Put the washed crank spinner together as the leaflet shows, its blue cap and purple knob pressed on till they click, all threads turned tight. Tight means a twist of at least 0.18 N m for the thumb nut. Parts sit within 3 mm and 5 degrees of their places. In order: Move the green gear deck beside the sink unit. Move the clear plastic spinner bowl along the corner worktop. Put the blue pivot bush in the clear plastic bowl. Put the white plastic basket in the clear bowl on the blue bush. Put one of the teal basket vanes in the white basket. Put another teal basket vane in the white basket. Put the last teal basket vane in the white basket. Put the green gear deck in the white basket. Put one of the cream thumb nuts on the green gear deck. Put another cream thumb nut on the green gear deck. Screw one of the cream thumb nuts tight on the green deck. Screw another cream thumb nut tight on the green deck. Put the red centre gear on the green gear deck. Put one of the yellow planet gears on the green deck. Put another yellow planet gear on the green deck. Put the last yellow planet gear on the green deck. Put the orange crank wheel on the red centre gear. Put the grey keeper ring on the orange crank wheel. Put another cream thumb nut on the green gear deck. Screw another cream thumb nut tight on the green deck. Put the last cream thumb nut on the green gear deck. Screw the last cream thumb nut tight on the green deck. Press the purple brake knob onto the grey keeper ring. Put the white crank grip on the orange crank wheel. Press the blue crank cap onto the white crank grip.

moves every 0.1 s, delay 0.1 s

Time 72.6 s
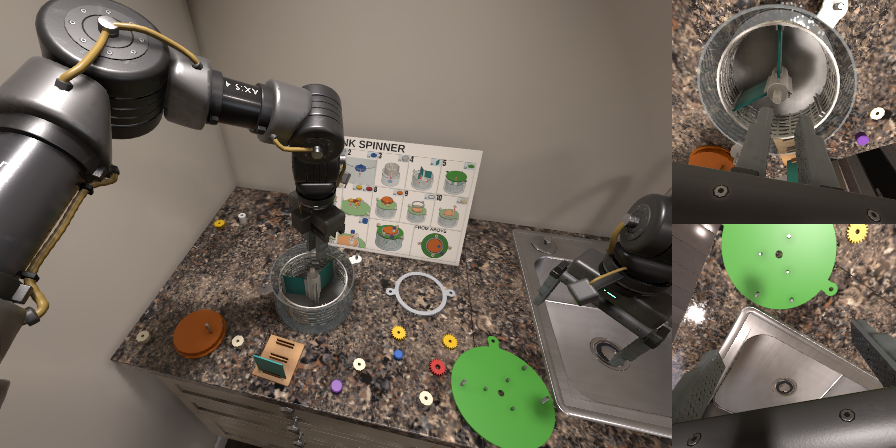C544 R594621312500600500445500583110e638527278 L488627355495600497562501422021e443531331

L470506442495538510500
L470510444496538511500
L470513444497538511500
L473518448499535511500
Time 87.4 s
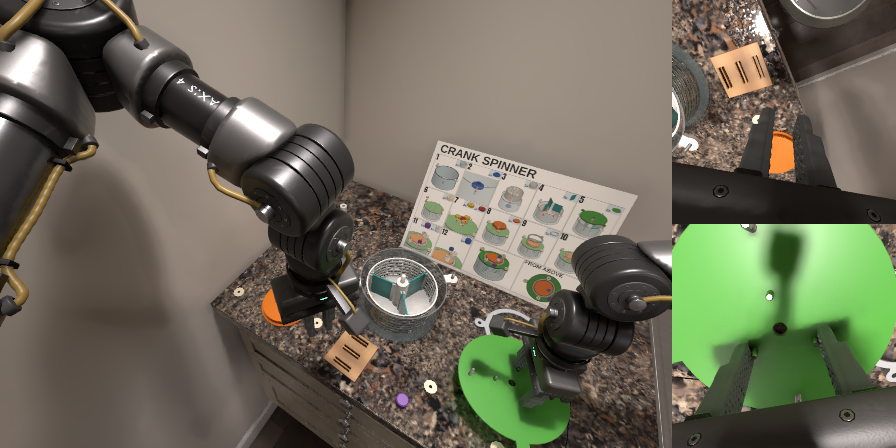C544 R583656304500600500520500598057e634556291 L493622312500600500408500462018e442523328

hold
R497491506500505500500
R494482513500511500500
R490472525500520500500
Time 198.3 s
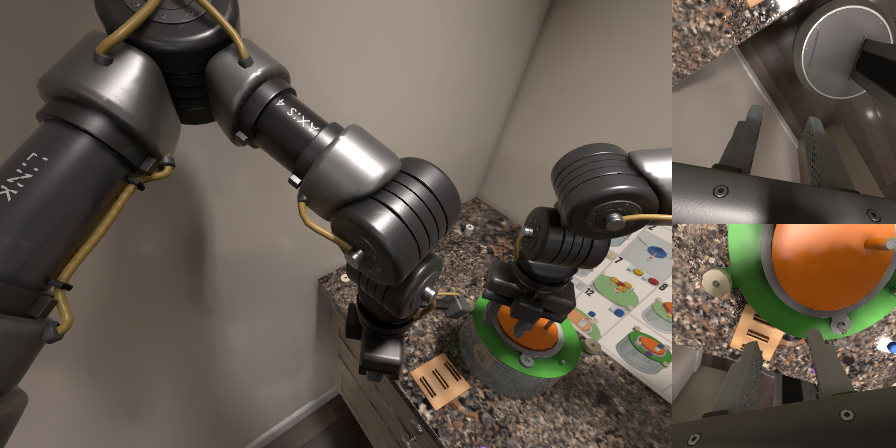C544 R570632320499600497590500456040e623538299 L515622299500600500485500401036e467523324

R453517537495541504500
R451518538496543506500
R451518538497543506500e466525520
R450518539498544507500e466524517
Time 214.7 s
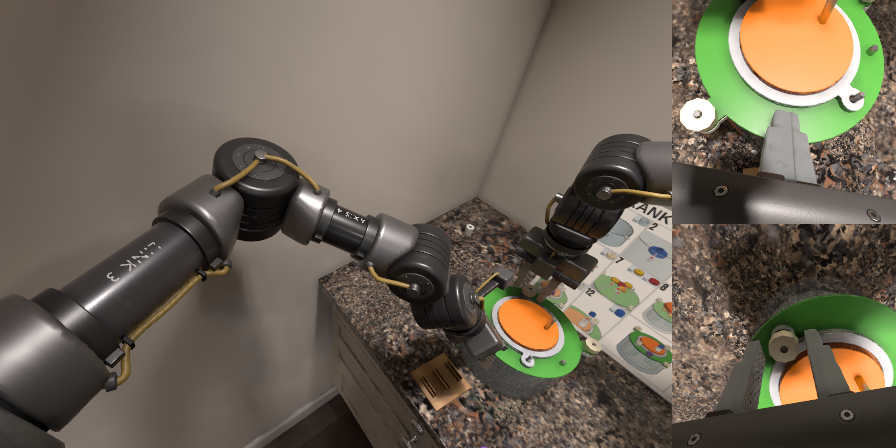C544 R597640343500600500572500431036e625541297 L572643321562576517527500404000e474565328

R500500500500443500500
R500500500500443500500e500501500
R500500501500443500500
R501501500500443500500e500501500
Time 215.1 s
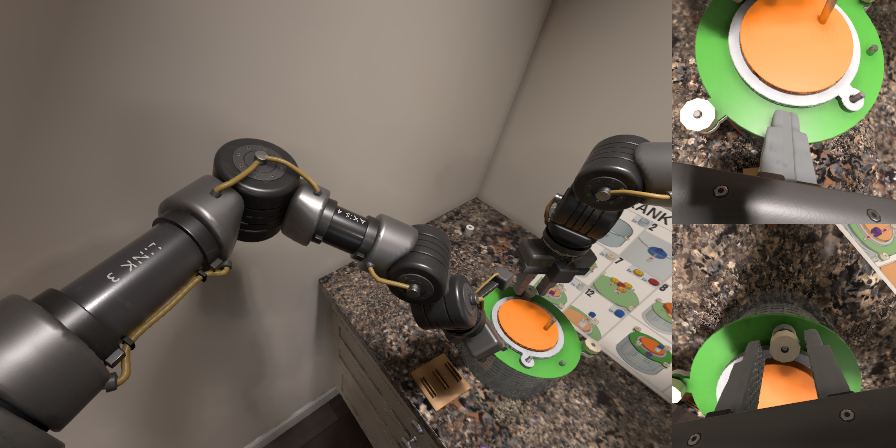C544 R597640343500600500600500508036e625541297 L572643321562576517527500404000e474565328

R500500500500443500500
R500500500500443500500e500499500
R500499501500443500500e502502499
R500500501500442500500
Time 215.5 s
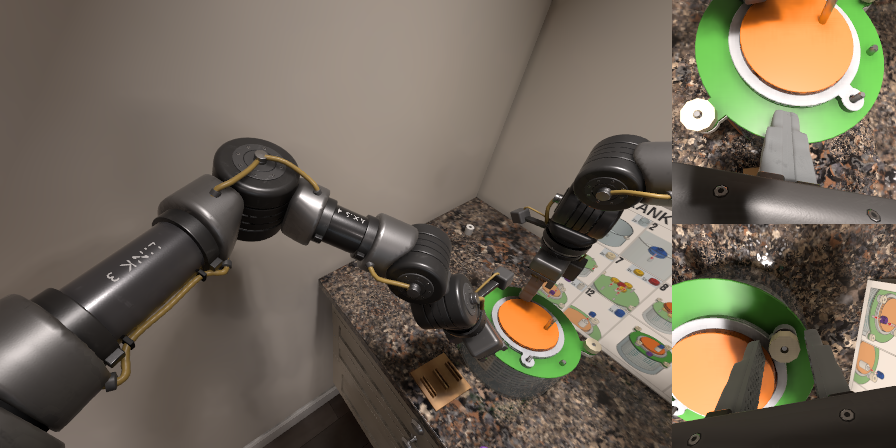C544 R597640343500600500562500579036e625541298 L572643321562576517527500404000e474565328

R500500500500443500500e500501500
R500500500500443500500
R501500500500448500464
R500500500500466500500
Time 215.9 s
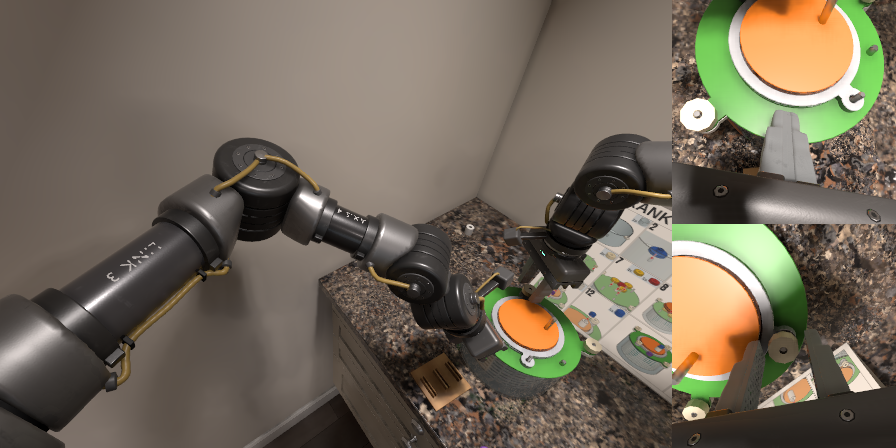C544 R597640343500600500483500599036e625541297 L572643321562576517527500404000e474565328

hold
hold
R500500500499504500500
R500500500500524500500
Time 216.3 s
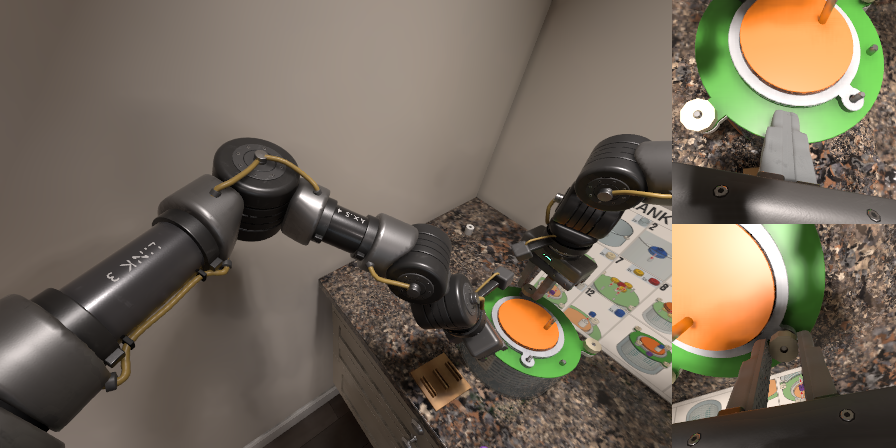C544 R597640343500600500454500589024e625539297 L572643321562576517527500404000e474565328

R500500500500546500500
R500500500500557500500
R500500500500559500500
R500500500500560500500
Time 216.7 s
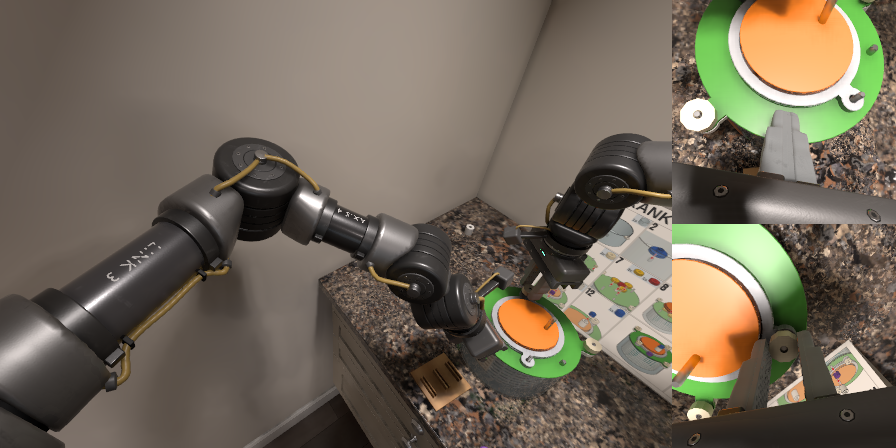C544 R597640343500600500507500600024e626542297 L572643321562576517527500404000e474565327

R500500500500560500500
R500500500500560500500
R500500500500560500500e501507500
R500501500500560500500e502503499
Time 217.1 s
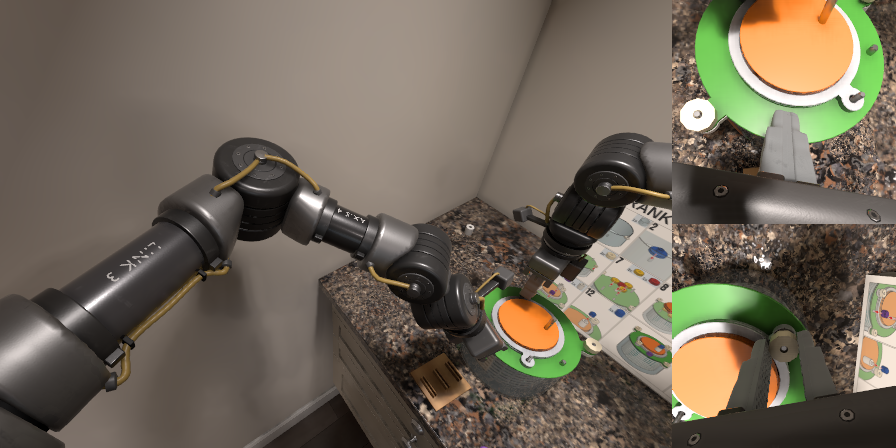C544 R597640343500600500581500559024e628547296 L572643321562576517527500404000e474565327

R500501500500559500500e500499500
R500501500500559500500
R500501500500560500500e500499500
R500501500500559500500
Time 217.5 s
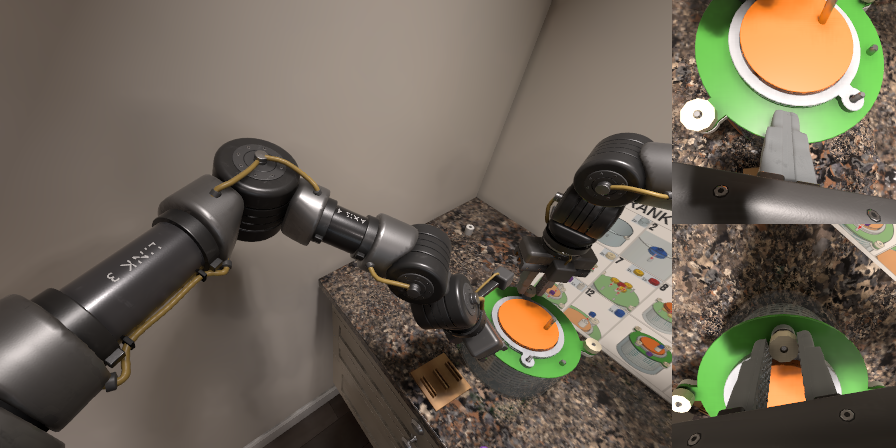C544 R597640343500600500597499475024e628548296 L572643321562576517527500404000e474565328

R500501500500560500500e500501500
R500501500500560500500e501498499
R500501500500559500500
R500501500500559500500e500500500
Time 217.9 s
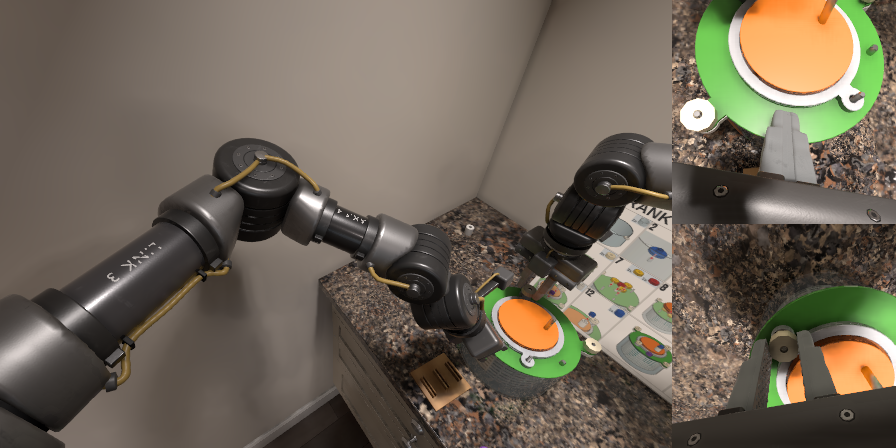C544 R597640343500600500544500410024e628548296 L572643321562576517527500404000e474565328

R500501500500560500500e500499500
R500501500500560500500
R500501500500560500500e500500500
R500501500500560500500
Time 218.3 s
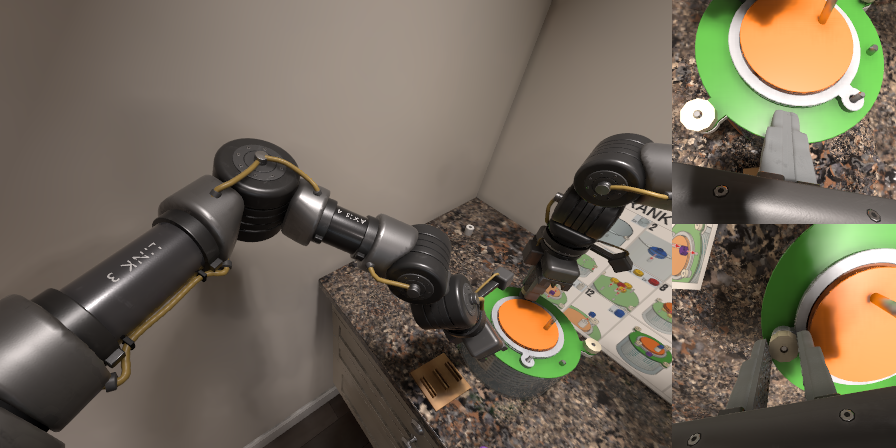C544 R597640343500600500460500408024e628549296 L572643321562576517527500404000e474565328

R500501500500560500500e500500500
R500501500500560500500e498498501
R500501500500560500500
R500501500500559500500
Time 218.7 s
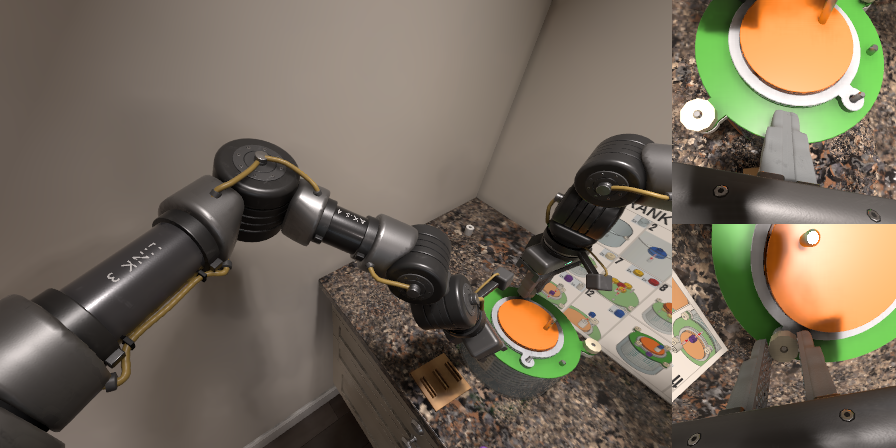C544 R597640343500600500404500472024e628548296 L572643321562576517527500404000e474565328

R500501500500555500500
R500501500500536500500e499504501
hold
R500501500500503500500
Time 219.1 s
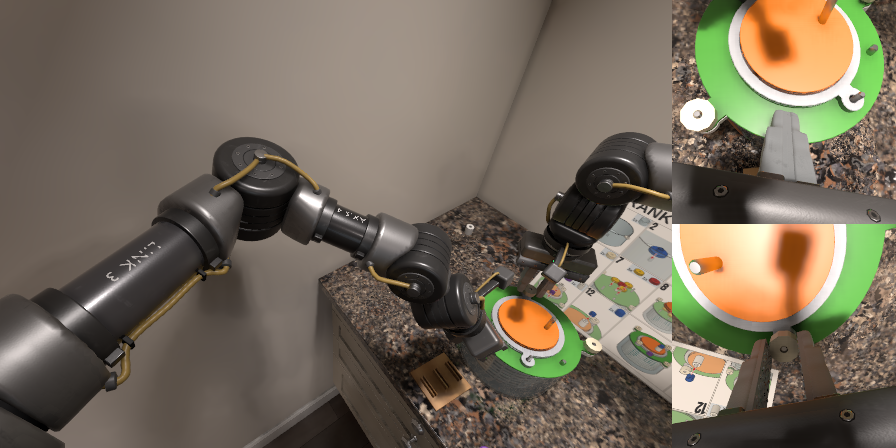C544 R597640343500600500410500543024e629551296 L572643321562576517527500404000e474565328

hold
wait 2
R500501500500499500512
hold
hold
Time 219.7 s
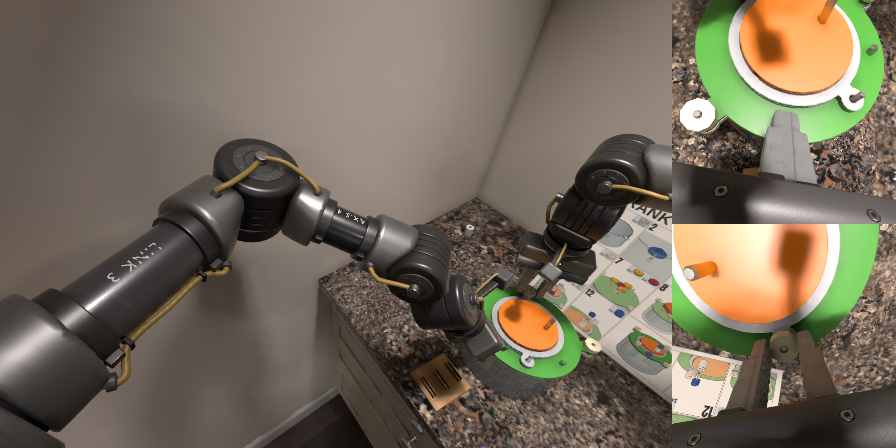C544 R597640343500600500411500545024e629551296 L572643321562576517527500404000e474565328

hold
R500500501500496500500
R500499501500476500500
R500499501500454500500
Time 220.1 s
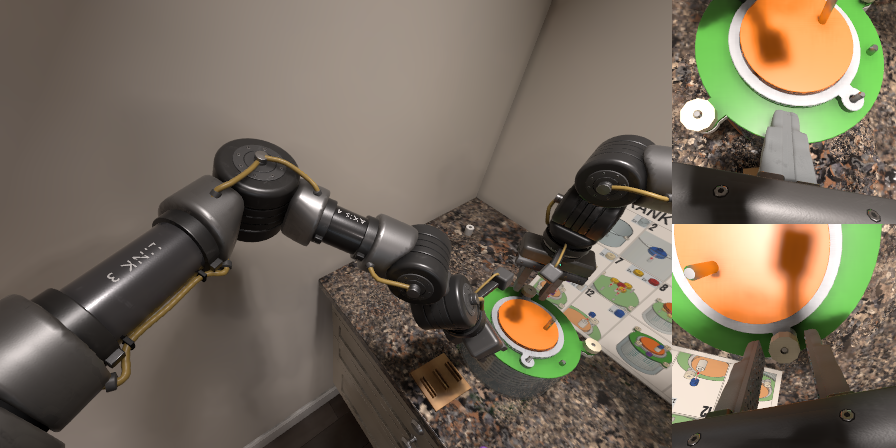C544 R597641343500600500410500543036e629551296 L572643321562576517527500404000e474565328

R500500500500442500500
R500500500500441499500e496489502
R500500500500441500500
R500499500500440500500
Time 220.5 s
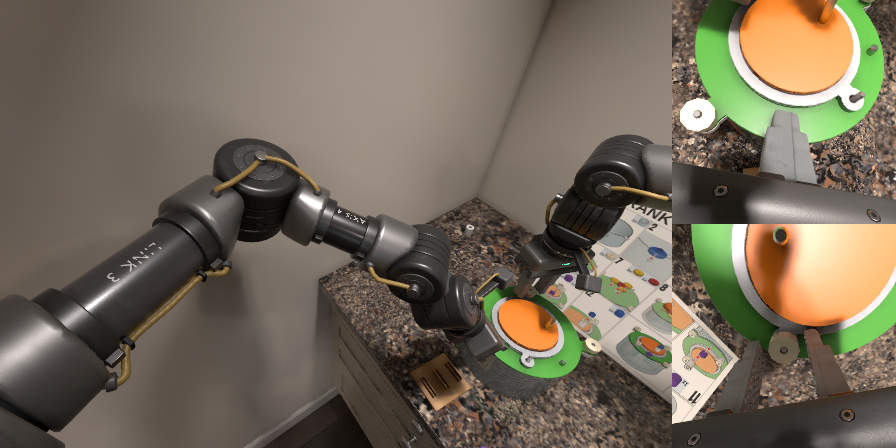C544 R597641343500600500404500470036e628548296 L572643321562576517527500404000e474565328

R500500500500440500500e497489501
R500500501500440500500
R500500500500440500500
R500500500500441500500
